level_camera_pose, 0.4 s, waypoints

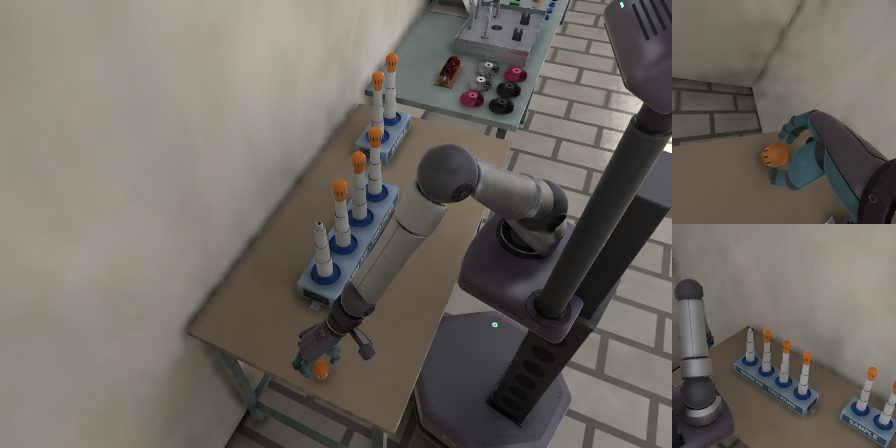R -99 1077 464, 0 100 0, -93 0 -37, 48, tips 15 14 124, 24 77 125, 6 78 125, -10 40 66, -21 39 59. Base. Camera 1884, -4 77 64, 100 6 0
R475769366500600500407500463048t500500500i500500500m500500500r500500500l500500500 B500500500

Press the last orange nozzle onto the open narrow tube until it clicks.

R475773366500600500407500463035t500506500i500492500m500492500
